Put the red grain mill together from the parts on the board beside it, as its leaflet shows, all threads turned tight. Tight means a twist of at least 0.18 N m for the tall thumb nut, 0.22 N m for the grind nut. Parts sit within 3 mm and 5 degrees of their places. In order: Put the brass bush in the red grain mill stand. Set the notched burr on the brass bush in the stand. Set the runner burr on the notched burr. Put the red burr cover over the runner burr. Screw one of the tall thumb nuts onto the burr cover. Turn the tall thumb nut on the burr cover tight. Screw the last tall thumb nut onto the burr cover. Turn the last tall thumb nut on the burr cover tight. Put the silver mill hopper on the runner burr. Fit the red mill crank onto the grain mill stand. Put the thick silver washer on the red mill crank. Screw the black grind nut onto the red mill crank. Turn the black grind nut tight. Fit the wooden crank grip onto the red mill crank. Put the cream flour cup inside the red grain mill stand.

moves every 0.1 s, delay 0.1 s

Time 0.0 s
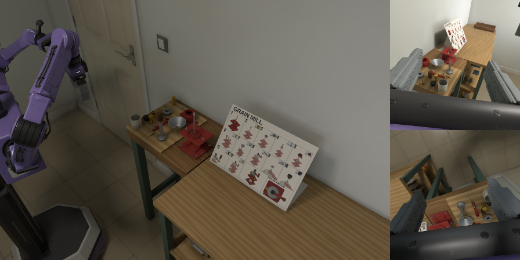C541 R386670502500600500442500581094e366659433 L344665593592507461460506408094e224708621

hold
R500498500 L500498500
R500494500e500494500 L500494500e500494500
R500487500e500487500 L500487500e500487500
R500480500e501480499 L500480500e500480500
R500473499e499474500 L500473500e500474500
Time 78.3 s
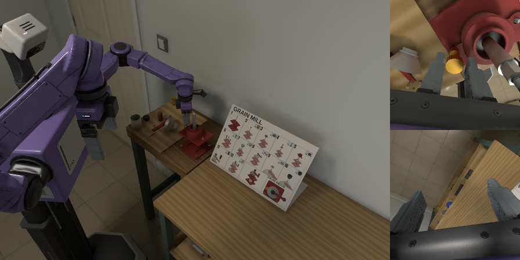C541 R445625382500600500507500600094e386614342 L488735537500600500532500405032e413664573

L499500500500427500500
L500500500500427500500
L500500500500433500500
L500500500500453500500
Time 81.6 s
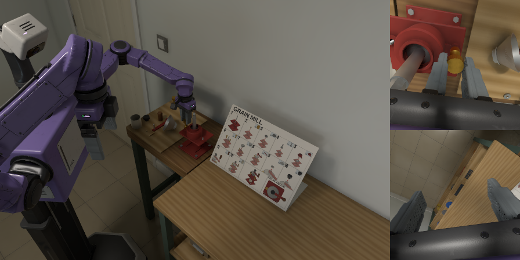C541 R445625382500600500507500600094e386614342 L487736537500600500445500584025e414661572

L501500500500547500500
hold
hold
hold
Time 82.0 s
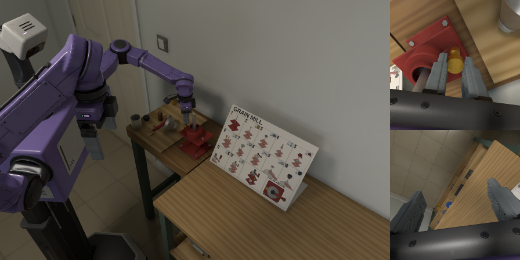C541 R445625382500600500507500600094e386614342 L487736537500600500491500600025e414660572

hold
L500500500500500500510
L500500500500500500508
hold
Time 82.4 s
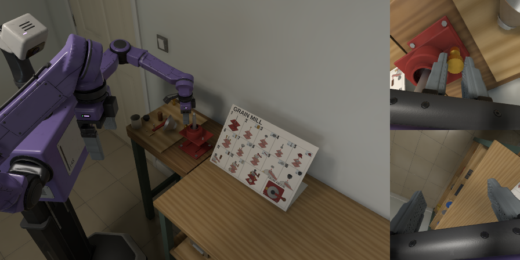C541 R445625382500600500507500600094e386614342 L487736537500600500494500600030e414660572

hold
L500500500500499500500
L500500500500484500500
L500500500500462500500
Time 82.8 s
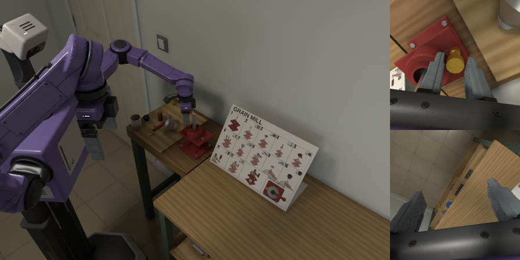C541 R445625382500600500507500600094e386614342 L488736537500600500493500600033e414660572

L500500500500443500500
L500500500500432500500
L500501500500428500500
L500500500500427500500
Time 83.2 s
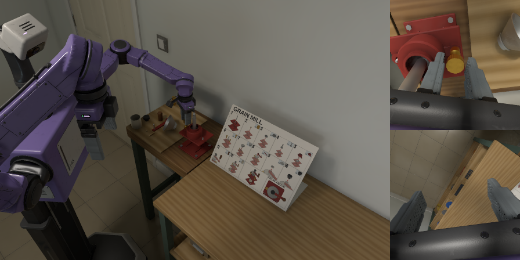C541 R445625382500600500507500600094e386614342 L488736537500600500447500585033e414661572

L500500500500427500500e498507502
L500500500500427500500
L500500500500426499500
L501501500500426500500
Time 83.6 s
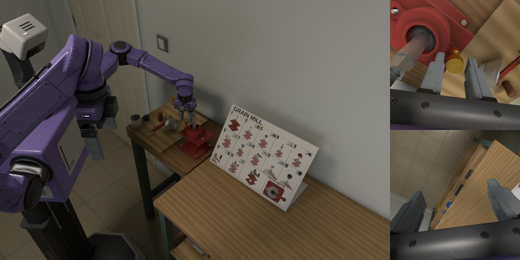C541 R445625382500600500507500600094e386614343 L487736537500600500401500511033e413663572

L501501500500426500500
L500500499500427500500
L499500500500427500500
L499500500500427500500
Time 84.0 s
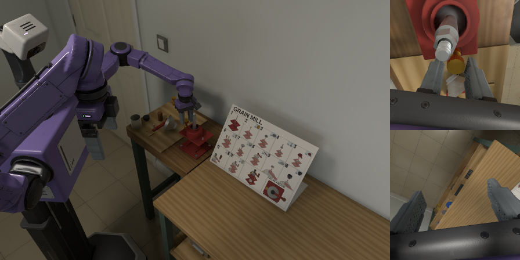C541 R446625382500600500507500600094e386614343 L488736537500600500417500444033e413663572

L500500500500427500500
L500500500500427500500
L500500500500426500500
L500500500500426500500
